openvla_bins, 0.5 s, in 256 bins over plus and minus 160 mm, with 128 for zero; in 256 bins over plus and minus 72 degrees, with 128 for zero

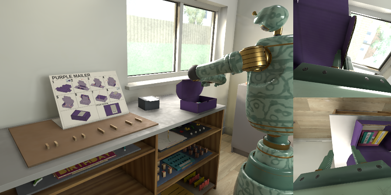R 564 -103 1596, -25 90 36, -56 17 -81, 56. L 361 -142 1507, -65 -6 76, -8 -99 -14, 9. Base. Camera 440, 1 -97 -23

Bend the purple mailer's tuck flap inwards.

109 115 135 130 103 126 130 134 126 121 137 127 135 109 128 128 128
